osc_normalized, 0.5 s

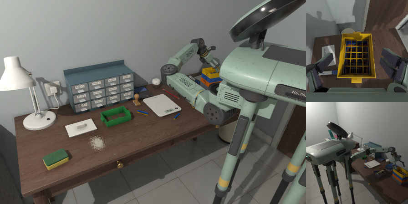R 483 -611 170, -37 -57 -73, -84 55 0, 120. Base. Camera 22 849 770, 47 -71 -53, -82 -57 3

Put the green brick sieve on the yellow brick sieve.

[0.219, 0.529, 0.089, 0.015, 0.004, 0.316, -1.00, 0.000, 0.000, 0.000]
